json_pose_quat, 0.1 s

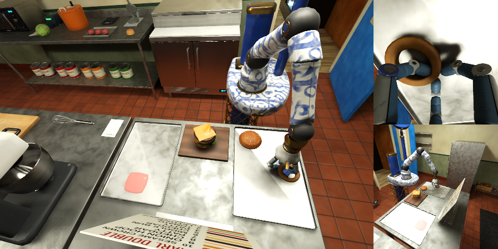R 499 122 5, 1 1 -100, -67 -74 -2, 19, tips 0 -18 133, 15 8 132, -15 9 132. Base. Camera 924 -136 755, -62 -20 -75, -19 98 -10
{"arm": {"position": [0.499, 0.122, 0.005], "rotation": [0.008, -0.933, 0.361, -0.004], "gripper": 0.019, "thumb": [0.000, -0.018, 0.133], "index": [0.015, 0.008, 0.132], "middle": [-0.015, 0.009, 0.132]}, "base": [0.000, 0.000, 0.000]}

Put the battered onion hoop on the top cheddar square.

{"arm": {"position": [0.500, 0.123, 0.021], "rotation": [0.050, -0.931, 0.360, -0.020], "gripper": 0.004, "thumb": [0.000, -0.017, 0.132], "index": [0.014, 0.008, 0.131], "middle": [-0.012, 0.007, 0.131]}}
